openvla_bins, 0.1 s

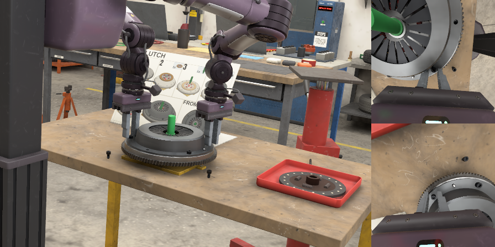R 76 50 1570, -9 97 25, -68 12 -72, 21. L -164 28 1579, -9 97 24, -68 12 -72, 22. Base. Camera 1296, 9 -97 -24

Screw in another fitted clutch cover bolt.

128 128 128 130 102 122 59 127 128 127 130 102 122 62 128 128 128
